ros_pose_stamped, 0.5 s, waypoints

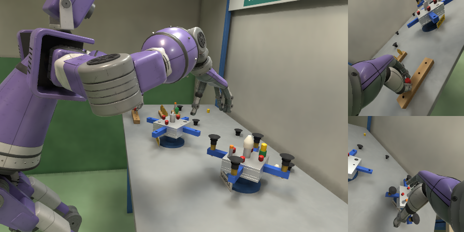R 433 -369 251, 0 0 -100, 100 0 0, 96, tips 15 -12 123, 21 106 124, 4 106 125, -13 107 122. L 511 326 55, 0 0 -100, -69 73 0, 10, tips 15 -33 124, 24 -61 125, 7 -56 125, -10 -40 67. Base. Camera -81 -939 468, 53 79 -31, 84 -54 6
right_pose: {position: {x: 0.4329, y: -0.3691, z: 0.2508}, orientation: {x: -0.707, y: -0.707, z: -0.001, w: 0.000}}
right_gripper: {position: 0.0960}
right_thumb: {thumb_x: 0.0150, thumb_y: -0.0120, thumb_z: 0.1231}
right_index: {index_x: 0.0211, index_y: 0.1057, index_z: 0.1242}
right_middle: {middle_x: 0.0040, middle_y: 0.1062, middle_z: 0.1253}
right_ring: {ring_x: -0.0125, ring_y: 0.1067, ring_z: 0.1216}
left_pose: {position: {x: 0.5105, y: 0.3262, z: 0.0551}, orientation: {x: -0.369, y: 0.929, z: 0.002, w: 0.000}}
left_gripper: {position: 0.0103}
left_thumb: {thumb_x: 0.0153, thumb_y: -0.0329, thumb_z: 0.1243}
left_index: {index_x: 0.0237, index_y: -0.0608, index_z: 0.1252}
left_middle: {middle_x: 0.0065, middle_y: -0.0556, middle_z: 0.1255}
left_ring: {ring_x: -0.0099, ring_y: -0.0402, ring_z: 0.0666}
base: {forward: 0.0000, left: 0.0000, turn_left: 0.000}

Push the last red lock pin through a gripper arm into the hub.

right_pose: {position: {x: 0.4327, y: -0.3691, z: 0.2509}, orientation: {x: -0.707, y: -0.707, z: -0.001, w: 0.000}}
right_thumb: {thumb_x: 0.0149, thumb_y: -0.0119, thumb_z: 0.1231}
right_ring: {ring_x: -0.0126, ring_y: 0.1067, ring_z: 0.1216}
left_pose: {position: {x: 0.5109, y: 0.3259, z: 0.0650}, orientation: {x: -0.369, y: 0.929, z: 0.002, w: 0.000}}
left_gripper: {position: 0.0000}
left_thumb: {thumb_x: 0.0163, thumb_y: -0.0439, thumb_z: 0.1207}
left_index: {index_x: 0.0227, index_y: -0.0559, index_z: 0.1235}
left_middle: {middle_x: 0.0056, middle_y: -0.0513, middle_z: 0.1233}
left_ring: {ring_x: -0.0099, ring_y: -0.0403, ring_z: 0.0630}
base: {forward: -0.0001, left: 0.0002, turn_left: 0.000}
